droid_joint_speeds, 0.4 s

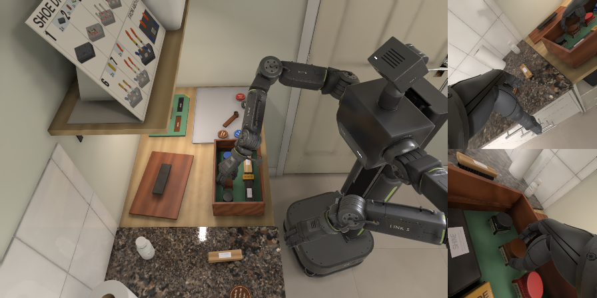R joints 105 26 -122 94 58 -40 73, 609 -60 59, 8 3 -100, 95 30 8, 41, tips 13 12 105, 20 66 106, 6 66 106, -9 36 47, -18 35 43. L joints -15 118 17 124 91 -43 36, 468 285 191, 0 0 -100, -97 25 0, 81, tips 13 10 103, 18 -89 104, 3 -90 105, -11 -90 102, -24 -88 86. Torso joints 734. Base. Camera 780 581 1088, -15 -61 -78, -96 28 -3

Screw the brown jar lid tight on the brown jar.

[-0.30, 0.15, 0.39, -0.43, 1.69, 0.22, -2.89, 0.42, -0.003, 0.002, 0.000, 0.000, 0.000, 0.000, 0.000, 0.000, 0.000, 0.000, -0.004, 0.008, -0.001, -0.003, 0.011, 0.00, 0.00, 0.00, 0.00, -0.01, 0.00, 0.01, 0.00, 0.000, 0.000, 0.000, 0.000, 0.000, 0.000, 0.000, 0.000, 0.000, 0.000, 0.000, 0.000, 0.000, 0.000, 0.000, 0.001, 0.000, 0.000, 0.000]
